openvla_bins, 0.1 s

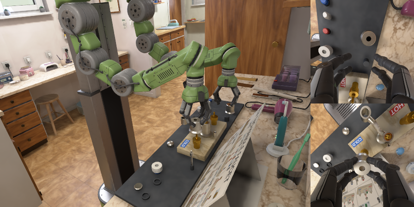R 155 66 787, 10 90 43, 94 -22 25, 19, tips 19 -17 146, 18 18 145, -18 17 146, -18 -18 146. L 368 -10 1068, 8 89 44, 89 14 -44, 51, tips 18 34 146, 18 -33 146, -18 -33 146, -18 33 147. Base. Camera 593, -10 -90 -43

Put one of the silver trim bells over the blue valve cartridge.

129 130 132 128 128 128 8 128 128 128 128 128 128 128 128 128 128 128 128 136 126 139 127 129 126 104 128 128 128 128 128 128 128 128 128 128 128 128 128 128 128
